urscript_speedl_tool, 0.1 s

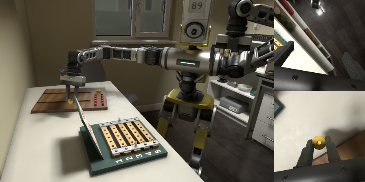R -309 391 892, -10 96 -26, -99 -6 14, 27. L 347 165 720, 0 100 0, 90 0 -45, 110. Base. Camera 486, 1 35 94, 100 -4 0

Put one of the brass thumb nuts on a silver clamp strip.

speedl(in_tool([0.089, -0.197, 0.015, 0.23, -0.08, -0.67]), a=5) # right
rq_move(254) # right
speedl(in_tool([0.000, 0.000, 0.000, 0.00, 0.00, 0.00]), a=5) # left
rq_move(0) # left
set_base([0.000, 0.000, 0.00])
